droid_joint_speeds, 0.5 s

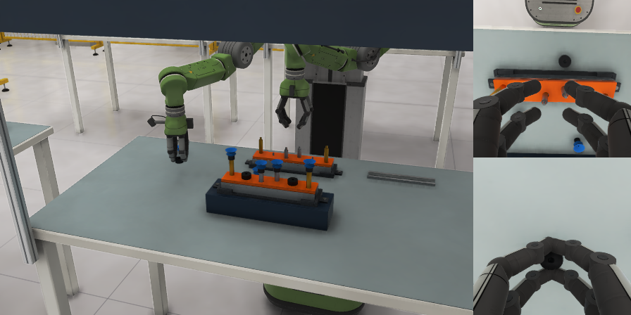R joints 19 24 31 36 143 112 -70, 585 -371 60, 0 0 -100, -97 -26 0, 0, tips 20 -3 145, 18 3 144, -18 2 144, -18 -3 145. L joints -36 -17 69 60 122 145 68, 406 -37 148, 0 0 -100, -1 100 0, 25, tips 18 21 147, 18 -20 147, -18 -21 147, -18 21 147. Torso joints 820. Base. Camera 1881 293 726, -85 -31 -42, -33 94 -3

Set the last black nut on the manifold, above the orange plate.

[0.00, 0.01, -0.01, -0.01, 0.00, -0.01, 0.00, 1.00, 0.000, 0.000, 0.000, 0.000, 0.000, 0.000, 0.000, 0.000, 0.000, 0.000, 0.000, 0.000, 0.00, 0.01, 0.00, -0.01, 0.00, 0.00, 0.00, 0.80, 0.000, 0.000, 0.000, 0.000, 0.000, 0.000, 0.000, 0.000, 0.000, 0.000, 0.000, 0.000, 0.000, -0.049, 0.054, 0.000]
